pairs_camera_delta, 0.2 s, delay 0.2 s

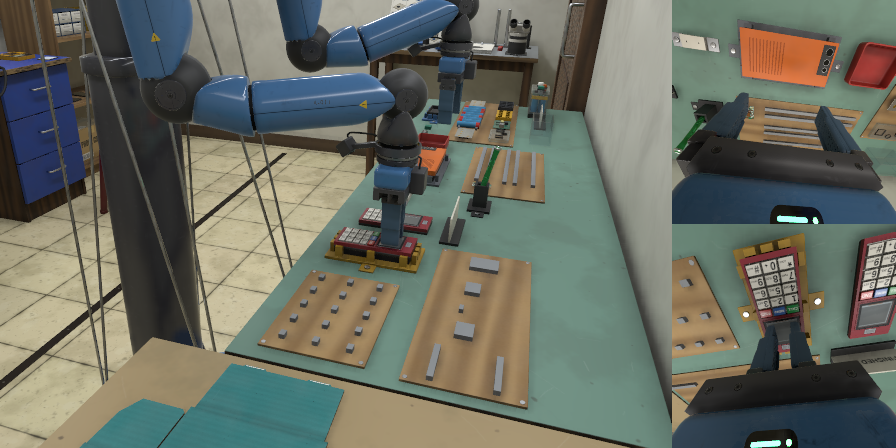R 91 15 920, -2 91 42, 31 -39 87, 20. L 250 -245 1258, -2 91 42, 36 -39 85, 94. Base. Camera 440, 2 -91 -42

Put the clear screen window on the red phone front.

R: position x=-5 y=-46 z=-19 rotation rx=+0.0 ry=+0.1 rz=-0.1 grip=+41 | L: position x=+1 y=+0 z=-1 rotation rx=+0.0 ry=+0.0 rz=+0.0 | base forward=+0 left=+0 turn_left=+0.0
